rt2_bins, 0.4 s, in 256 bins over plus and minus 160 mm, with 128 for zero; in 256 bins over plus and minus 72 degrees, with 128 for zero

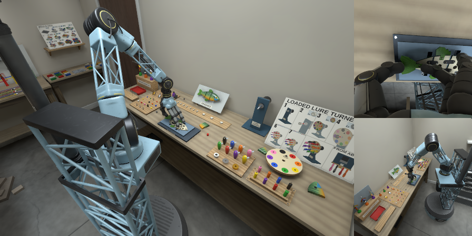R 559 25 41, -2 -5 -100, -34 -94 5, 37, tips 0 -32 158, 30 111 167, 0 28 160, -30 111 168. Base. Camera -332 -458 773, 73 35 -59, 40 -92 -4

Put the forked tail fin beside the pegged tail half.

0 125 130 125 129 128 126 198 128 127 129 128 132 125 128 128 128 128 132 125 128 128 128
